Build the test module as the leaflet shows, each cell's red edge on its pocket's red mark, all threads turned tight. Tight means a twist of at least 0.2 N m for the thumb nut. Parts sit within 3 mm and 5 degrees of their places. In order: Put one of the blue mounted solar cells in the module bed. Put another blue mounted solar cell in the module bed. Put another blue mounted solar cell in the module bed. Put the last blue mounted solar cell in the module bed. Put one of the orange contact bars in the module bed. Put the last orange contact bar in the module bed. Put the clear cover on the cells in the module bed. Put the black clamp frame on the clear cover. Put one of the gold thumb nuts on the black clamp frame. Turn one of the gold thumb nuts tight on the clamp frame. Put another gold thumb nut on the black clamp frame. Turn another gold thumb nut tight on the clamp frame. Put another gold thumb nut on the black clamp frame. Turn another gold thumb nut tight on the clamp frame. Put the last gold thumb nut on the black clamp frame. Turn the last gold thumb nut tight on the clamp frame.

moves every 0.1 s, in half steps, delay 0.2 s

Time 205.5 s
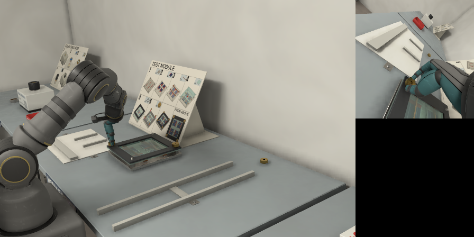C517 R428624601500600500466500594009t513524604i513554605m505536555e437548505

R501498498500540500500
R503498500500530500500t508537480m500501499
R503498500
hold
Rt512537480i507464479m500501499
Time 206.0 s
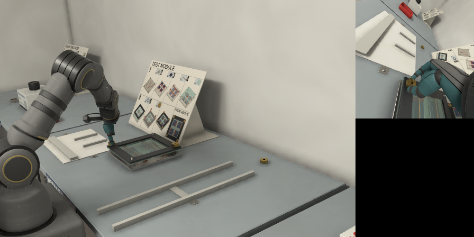C517 R428624601500600500488500599009t508524604i514554605m505537554e429540506

hold
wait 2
R503500500500506500500
R503500500500512500500t513537480
R503500500500520500500
R504500498500526500500
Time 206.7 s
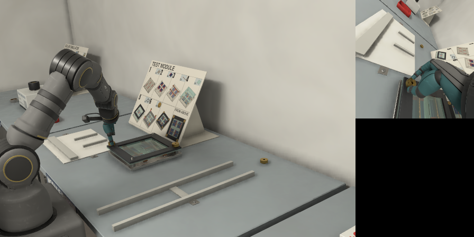C517 R428624601500600500492500600009t508524604i514554605m505538552e427540507

R502498497500526500500
R504498498500522500500t514538479
R504498498500516500500
hold
hold
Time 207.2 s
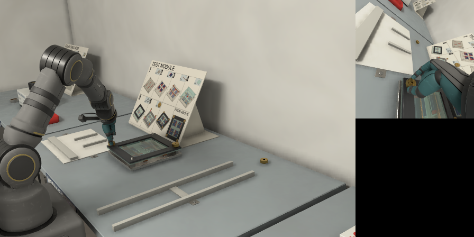C517 R428624601499600500506500600010t508524604i514554605m505538552e421536508

hold
Rt515538479i507465480
hold
hold
R501500498500506500500
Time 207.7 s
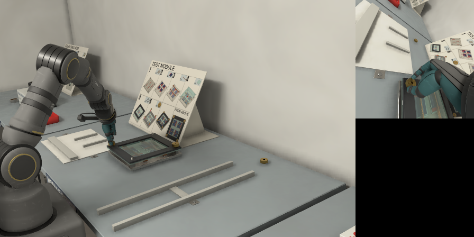C517 R428624601500600500510500600010t509524604i514554605m505538552e419536509

R501500498500510500500
R501500498498518499500
R501500498500526500500
R501500498500532500500
R501500498500536500500
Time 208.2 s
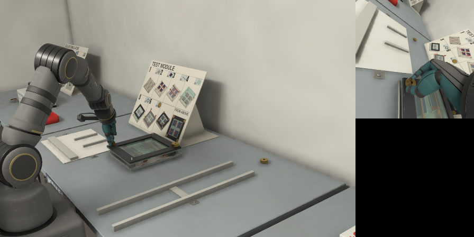C517 R428624601500600500514500599010t511523604i513554605m505538552e417535509

R501498498500538500500
R501498498500540500500t514538478
R501498498500538500500
R501498498500536500500
R501498498500530497500
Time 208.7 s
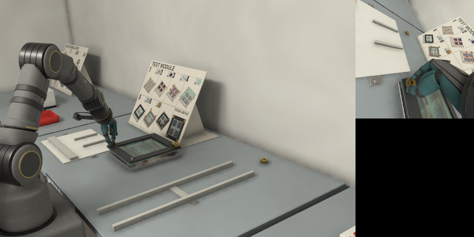C517 R428624601499600500536500593010t510523604i513554605m505538552e406533513

R501498498500524497500
R501498498500516500500
R502498497500510500500
Rt496523487i507470481
Rt492504501i503485491
